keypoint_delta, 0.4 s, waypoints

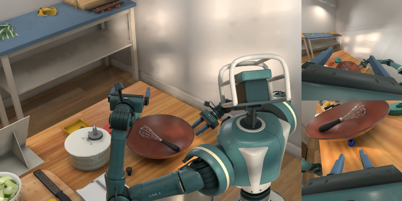R 171 1315 1712, -81 47 -35, -39 0 92, 46. L -105 777 1266, 13 7 99, 99 4 -13, 110. Base. Camera 1345, -3 55 84, 100 5 0

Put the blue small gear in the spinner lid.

R434514473 L500500500 B500500500
